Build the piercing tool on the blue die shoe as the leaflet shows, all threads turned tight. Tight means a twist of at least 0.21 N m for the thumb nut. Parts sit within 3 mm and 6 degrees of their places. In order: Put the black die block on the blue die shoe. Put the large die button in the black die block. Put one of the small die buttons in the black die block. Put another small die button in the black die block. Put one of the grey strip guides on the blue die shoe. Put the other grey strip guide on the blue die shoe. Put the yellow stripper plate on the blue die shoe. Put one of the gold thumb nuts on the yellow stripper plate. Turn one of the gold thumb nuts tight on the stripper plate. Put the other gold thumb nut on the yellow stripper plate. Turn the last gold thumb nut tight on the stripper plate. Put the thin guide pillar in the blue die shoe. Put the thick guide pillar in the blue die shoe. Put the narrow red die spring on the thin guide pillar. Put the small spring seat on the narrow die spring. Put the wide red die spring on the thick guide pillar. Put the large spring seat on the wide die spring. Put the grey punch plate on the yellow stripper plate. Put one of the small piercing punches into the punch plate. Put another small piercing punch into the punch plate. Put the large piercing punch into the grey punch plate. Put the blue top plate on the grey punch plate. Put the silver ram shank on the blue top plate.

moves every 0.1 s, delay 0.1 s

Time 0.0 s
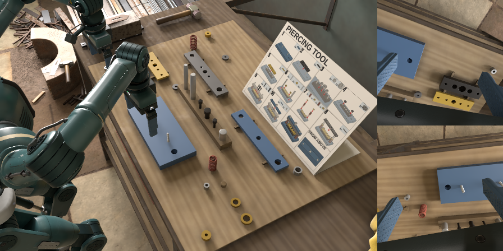C549 R466700431499600499443500582110e436647363 L429706497500600500444499583110e369663540

hold
R500497500 L500497500
R500491500e500491500 L500491500e500491500
R500483500e500482500 L500483500e500482500
R500477500e500478500 L500477500e500478500
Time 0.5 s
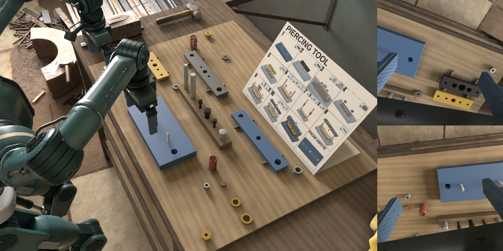C549 R466694431499600499443500582110e436643363 L429701497500600500444499583110e369659540

R500474500e499478500 L500474500e500478499
R500477500e499479500 L500477500e500479499
R500480500e500480500 L500480500e500480500
R500485500e501481499 L500485500e500481501
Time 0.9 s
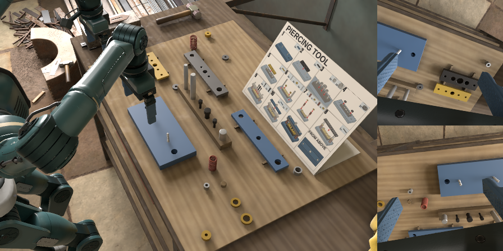C549 R466685431499600499443500582110e436634363 L429691497500600500444499583110e369649540

R500493500e502487499 L500492500e500488502
R500499500
hold
hold
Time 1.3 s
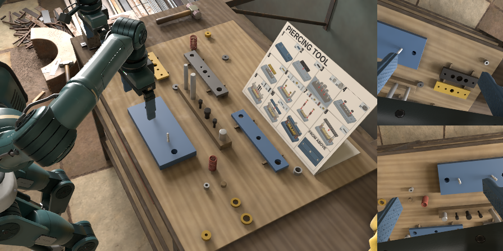C549 R466683431499600499443500582110e436631363 L429690497500600500444499583110e369646540

hold
hold
B500498501
B501494502
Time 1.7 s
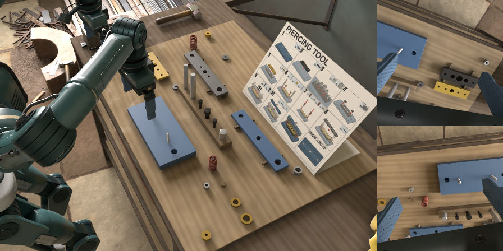C549 R466683431500600499443500582110e437631362 L429689497500600500444500583110e369646540

B503489504
B504483506
B505479507
B506475508
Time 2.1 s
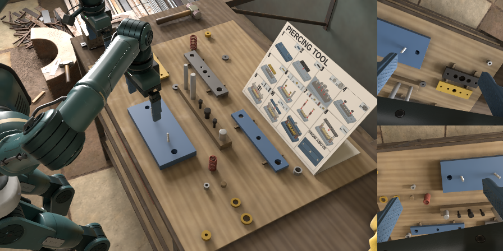C549 R472683428500600499442500581110e443631359 L434689493500600500442500582110e373646536

B507472510
B508469511
B508466511
B508465512
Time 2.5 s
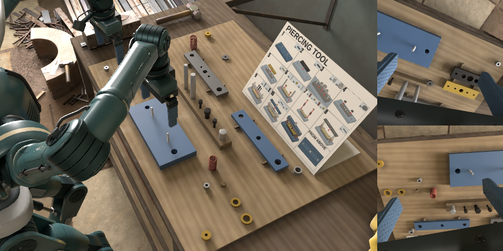C549 R482683424500600499439500579110e456631353 L442689487500600500440500580110e380646527

B509465512
B509465512
B509465512
B508466512
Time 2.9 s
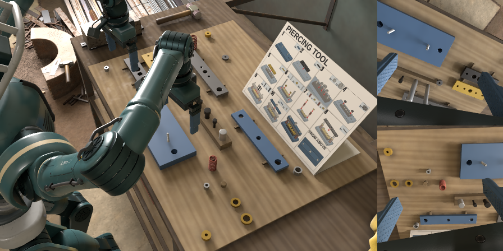C549 R494683418499600499436500577110e471631347 L452689480500600500437499578110e389646518

B507469511
B507472510
B506475509
B505479507
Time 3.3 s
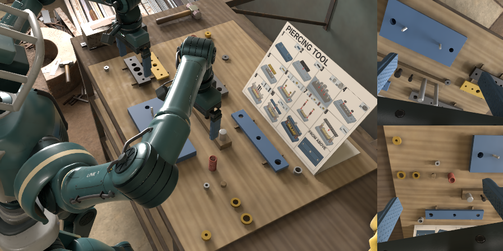C549 R505683414499600499434500575110e484631342 L461689474500600500435499576110e396646510

B504484505
L499500500 B503489504
B501494503
hold
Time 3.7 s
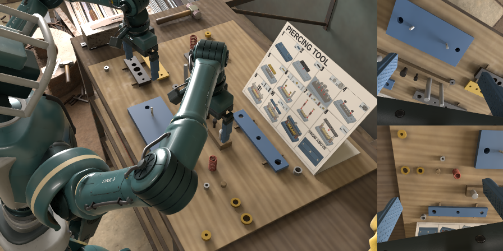C549 R509683412499600499433500574110e489631340 L464690472500600500434499575110e399646507

hold
hold
hold
hold
hold
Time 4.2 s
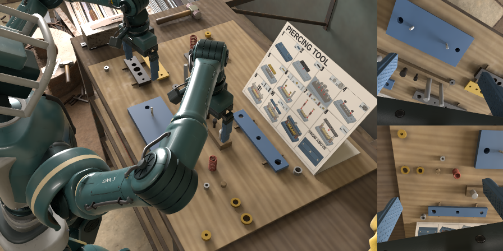C549 R509683412500600499433500574110e489631340 L464689472500600500434499575110e399646507

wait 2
R501500499
R503499497501502500500
R505498494501503499500
R506498492501504499500e496500492
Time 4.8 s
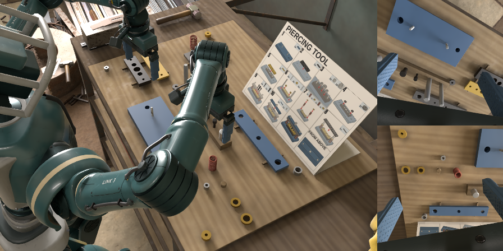C549 R510683411500600500435500576110e489631338 L464690472500600500434499575110e399646507

R508498489502505499500e495500490
R509498487502506499500e495502487
R511498484502508499500e495504485
R512498482503509499500e494505483
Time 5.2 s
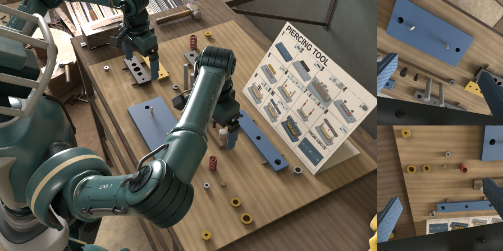C549 R514682405502600503442498582110e487632333 L464690472500600500434500575110e399646507

R513498480504509500500e493506481
R513499478504510500500e492508480
R513501477505511500500e492510479
R513502476505511500500e492511478
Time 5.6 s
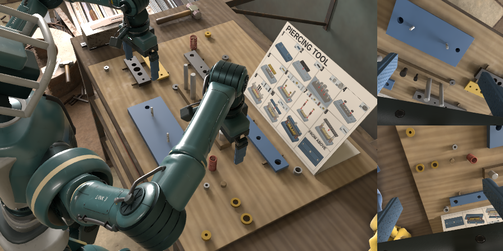C549 R520681395503599510456492589110e483636324 L464690472500600500434500575110e399646507

R512504475505511501500e493514478
R511507475506511502500e494517478
R511510477506511502500e494519478
R510512478506511503500e495520480
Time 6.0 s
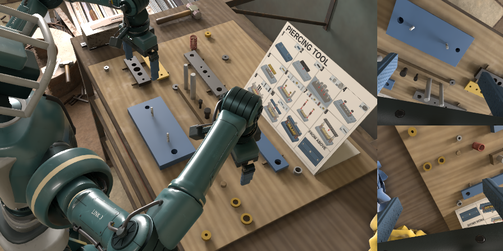C549 R525684384503598519472483594110e480643314 L464689472500600500434500575110e399646507

R508515481507510504500e497524481
R507518484507509504500
R505520488507508505500
R504521494507507506500e502528488
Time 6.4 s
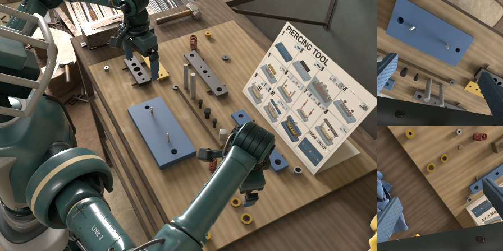C549 R528692377500595530487470595110e479655306 L464689472500600500434500575110e399646507

R503523499507506506500e505531491
R501524504506505506500e507532494
R500524509506503506500e509530498
R499523515505501506500e512528502
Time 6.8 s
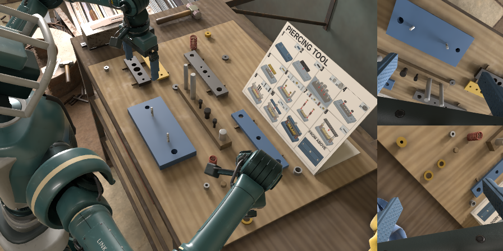C549 R529702379494591540497460591110e482668303 L464690472500600500434500575110e399646507

R497521520505500506500e514525506
R496520524504499505500e516523509
R494518527503498504500e518521512
R493514529502496503500
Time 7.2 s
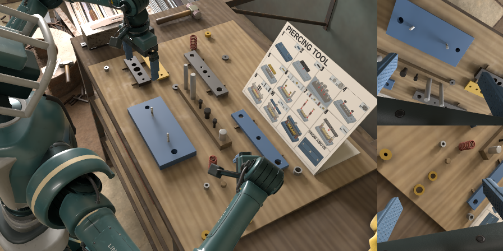C549 R527711389486588546500454589110e489679307 L464689472500600500434499575110e399646507

R492512531501496502500
R491510531499495501500e519509519 Le500500500
R491507531498495500500e519504521
R490505533498494499500e519498523 Le500499500
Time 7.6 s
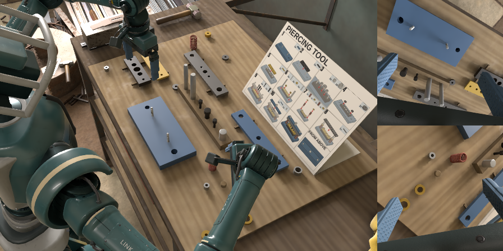C549 R523715402481588544494454589110e497683315 L464689472500600500434499575110e399646507

R491505530497494498500e517494522 Le500501500
R492502525496495496500e514492522
R493500522495496495500e512489521
R495499519495496494500e510484519
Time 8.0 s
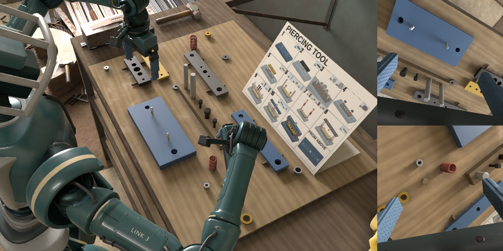C549 R520717414482591537485460591110e504680325 L464690472500600500434499575110e399646507

R497498516494496493500e508481517
R498497513494497492500e507481518
R500497510494498492500e504478515
R502496507494499492500e502477514
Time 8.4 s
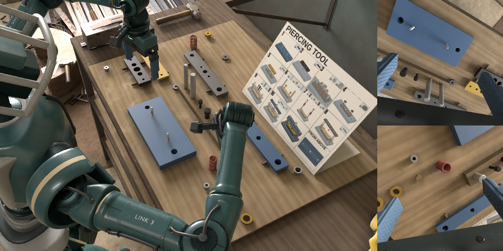C549 R519716420491596527477471593110e507671332 L464689472500600500434499575110e399646507

R504494504494500492500e500477512
R505494502494501491500e499479510
R507493500494501491500e498480509
R508493498494501492500e496478508
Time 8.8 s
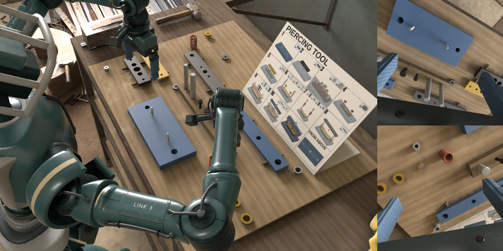C549 R521713421504598518474483595110e507661337 L464689472500600500434499575110e399646507

R509493497495502492500e495479506
R508492496496502492500e494482504
R508492495496502493500e494483503
R508493495497502494500e494485503
